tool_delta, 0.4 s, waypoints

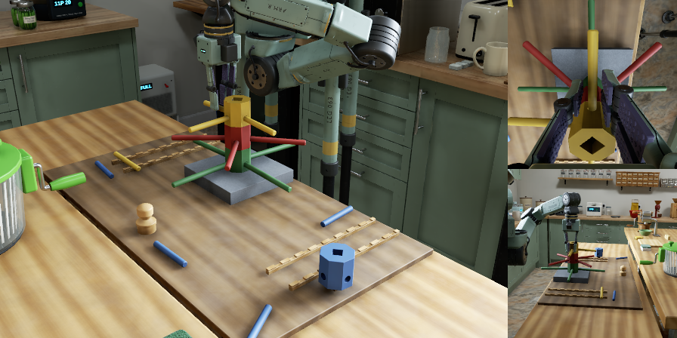R -78 433 1284, 0 100 0, 78 0 63, 23. Base. Camera 621, 0 43 90, 100 1 0

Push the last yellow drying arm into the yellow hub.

R501501438500500500500
